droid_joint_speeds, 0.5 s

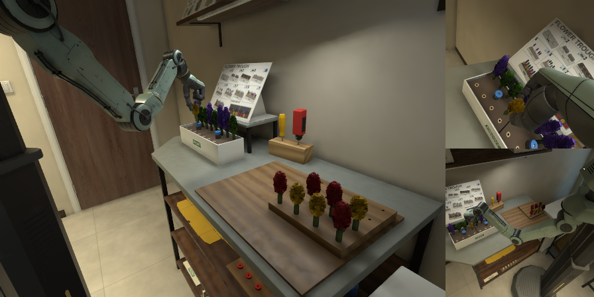R joints 8 35 95 -7 -93 9, 748 -102 233, 0 0 -100, 94 -33 0, 21, tips 20 28 149, 20 82 150, 8 54 76, -14 52 67. Torso joints 693. Base. Camera -368 -574 446, 89 27 -35, 27 -96 -8

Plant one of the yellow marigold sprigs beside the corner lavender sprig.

[-0.35, 0.39, -0.77, -0.27, 0.29, 0.45, 0.95, 0.000, 0.000, 0.000, 0.000, 0.000, 0.000, 0.000, 0.000, 0.000, 0.000, 0.000, 0.000, 0.000, 0.000, 0.000, 0.000]
